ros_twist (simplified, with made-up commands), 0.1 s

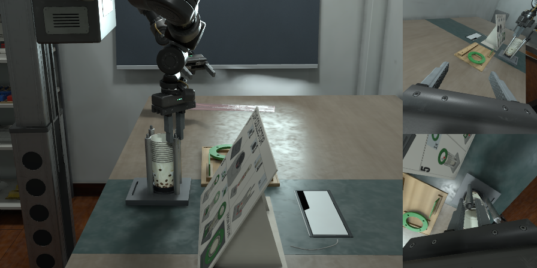R 329 -307 187, 0 0 -100, -77 -63 0, 24. L 426 324 214, 40 -86 -31, -91 -42 2, 88. Base. Camera 352 -1556 625, 4 94 -33, 100 -4 -1

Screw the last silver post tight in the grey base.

right_twist: {linear: {x: 0.004, y: -0.004, z: -0.003}, angular: {x: -0.01, y: 0.01, z: 2.14}}
right_gripper: {position: 0.024}
left_twist: {linear: {x: 0.000, y: 0.000, z: 0.000}, angular: {x: 0.00, y: 0.00, z: 0.00}}
left_gripper: {position: 0.088}
cmd_vel: {linear: {x: 0.000, y: 0.000}, angular: {z: 0.00}}
